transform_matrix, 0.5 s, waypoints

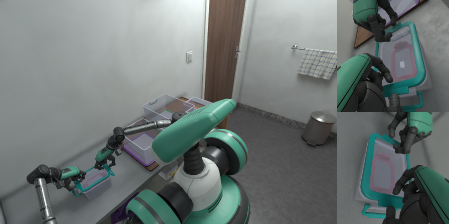R 555 133 94, 2 -1 -100, 44 90 0, 12, tips 17 28 107, 18 65 108, 6 45 63, -10 43 56, -22 42 51. L 570 287 92, 2 -1 -100, -25 97 -2, 12, tips 17 -28 107, 18 -65 107, 6 -45 62, -10 -43 56, -22 -42 51. Base. Camera -191 352 866, 61 -58 -54, -71 -70 -6
right matrix: -0.898 0.440 0.019 0.555 0.440 0.898 -0.006 0.133 -0.020 0.003 -1.000 0.094; gripper: 0.012; thumb: 0.017 0.028 0.107; index: 0.018 0.065 0.108; middle: 0.006 0.045 0.063; ring: -0.010 0.043 0.056; little: -0.022 0.042 0.051
left matrix: -0.969 -0.247 0.024 0.570 -0.247 0.969 -0.012 0.287 -0.021 -0.018 -1.000 0.092; gripper: 0.012; thumb: 0.017 -0.028 0.107; index: 0.018 -0.065 0.107; middle: 0.006 -0.045 0.062; ring: -0.010 -0.043 0.056; little: -0.022 -0.042 0.051
base: 0.000 0.000 0.000

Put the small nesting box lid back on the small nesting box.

right matrix: -0.894 0.448 0.019 0.555 0.448 0.894 -0.015 0.132 -0.024 -0.005 -1.000 0.082; gripper: 0.000; thumb: 0.019 0.034 0.105; index: 0.019 0.056 0.103; ring: -0.010 0.042 0.056
left matrix: -0.969 -0.244 0.024 0.571 -0.244 0.969 -0.020 0.287 -0.018 -0.026 -1.000 0.081; gripper: 0.000; thumb: 0.018 -0.033 0.105; index: 0.019 -0.056 0.103; ring: -0.011 -0.043 0.056; little: -0.021 -0.041 0.051
